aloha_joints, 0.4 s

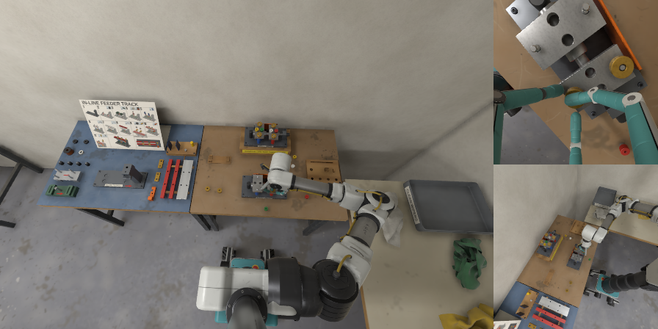R joints 59 43 -83 123 63 -90 144, 449 -116 97, 0 0 -100, 41 -91 0, 27, tips 0 -25 199, -2 -8 189, -23 13 199. Torso joints 487. Base. Camera 38 -5 1172, 45 3 -89, 5 -100 0
[1.034, 0.750, -1.455, 2.143, 1.100, -1.568, 2.516, 0.15, 0.000, -0.025, 0.199, -0.002, -0.008, 0.189, -0.023, 0.013, 0.199, 0.487, 0.000, 0.000, 0.000]

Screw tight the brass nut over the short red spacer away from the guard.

[1.030, 0.747, -1.460, 2.137, 1.094, -1.564, 2.514, 0.18, 0.000, -0.024, 0.199, 0.008, 0.013, 0.196, -0.023, 0.014, 0.200, 0.487, 0.000, 0.000, 0.000]
